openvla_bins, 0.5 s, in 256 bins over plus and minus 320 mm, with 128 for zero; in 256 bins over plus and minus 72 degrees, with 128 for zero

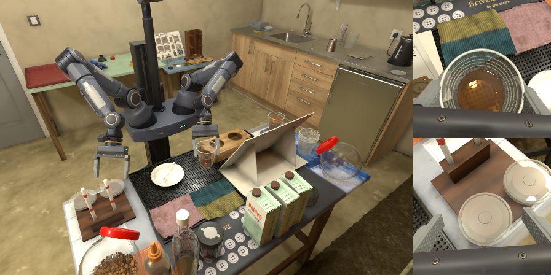R -385 153 963, -4 100 -8, -100 -3 5, 110. L 1 68 1030, 8 99 -11, -99 7 -11, 85. Base. Camera 782, 0 -82 -58

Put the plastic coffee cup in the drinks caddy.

128 128 128 128 128 128 254 154 98 152 128 106 113 193 128 128 128
